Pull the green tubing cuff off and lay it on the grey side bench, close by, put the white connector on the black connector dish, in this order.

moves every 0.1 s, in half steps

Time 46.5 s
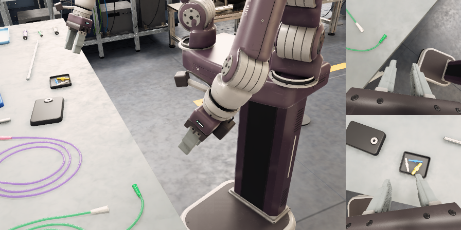C532 R401612549466588467430500571050e469517549 L504612397460587529560501580030e554512419

hold
hold
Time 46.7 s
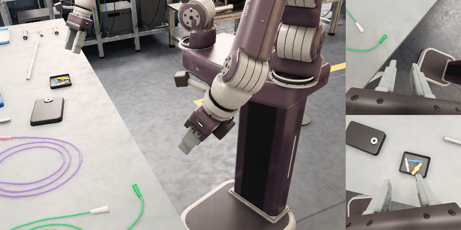C532 R401613549466588467430500571050e469517549 L504612397460587529560501580030e554512419

done
